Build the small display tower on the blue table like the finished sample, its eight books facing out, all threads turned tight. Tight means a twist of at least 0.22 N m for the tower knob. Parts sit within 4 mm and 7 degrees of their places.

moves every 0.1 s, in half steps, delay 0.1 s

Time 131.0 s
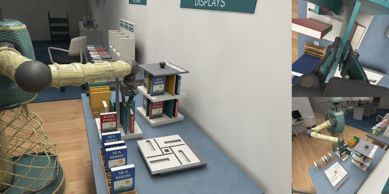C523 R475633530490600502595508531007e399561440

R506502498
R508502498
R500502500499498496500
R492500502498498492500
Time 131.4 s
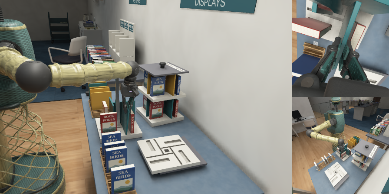C523 R476634530490599502595509531007e400561441

R488500501498500492500
R490500501498500492500
R490500501498500492500
R488500501498500492500
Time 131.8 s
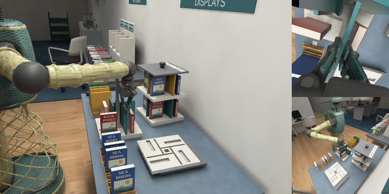C523 R474635530496600501595504531007e398561439

R490502503498500494500
R494506502
R497510503
R497510503
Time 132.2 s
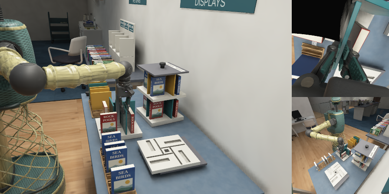C523 R472636530500600501595500531007e396562438

hold
R496500501500500500510
R498500501500500500506
hold
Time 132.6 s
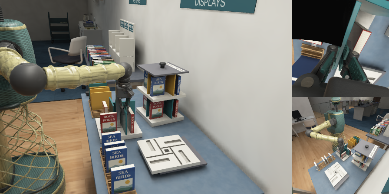C523 R472637531500600500595500531007e396562438

hold
hold
hold
hold
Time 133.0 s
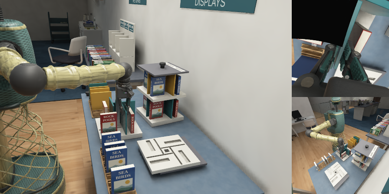C523 R472637531500600500595500531014e396562438

R499498502
hold
hold
hold
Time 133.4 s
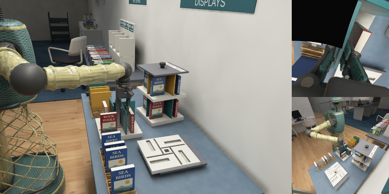C523 R472637531500600501595500531014e396562438

hold
R500494500
R500476500
R499450502
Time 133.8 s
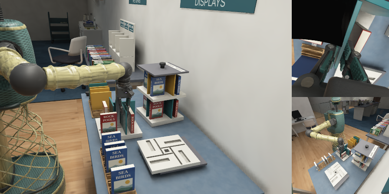C523 R472636531500600500595500531014e396562438

R497420503
R499398504500502500500
R507388519500506500500e511478511
R516394537498512501507
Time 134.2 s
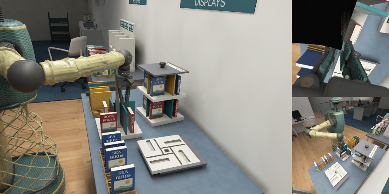C523 R472618531500600501595499530014e395559437

R531422568499522502500
R539458597501532502500
R533494613500540500500
R518514617498544501500e567468579
